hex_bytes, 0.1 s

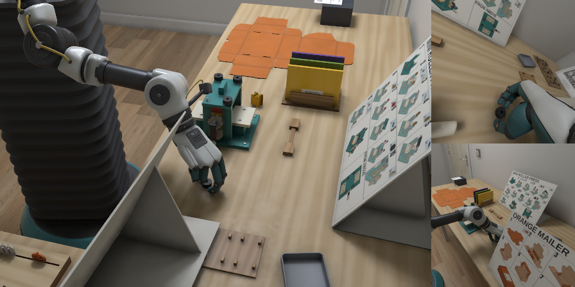R -28 704 775, 0 100 0, 71 0 -71, 29, tips 14 24 124, 24 68 125, 6 69 125, -10 42 58, -22 40 52. Base. Camera 720, -1 61 79, 100 1 0

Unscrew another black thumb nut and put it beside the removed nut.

800800800800800800AE78008008007F37F480180080080080080080080E7E7811800800800
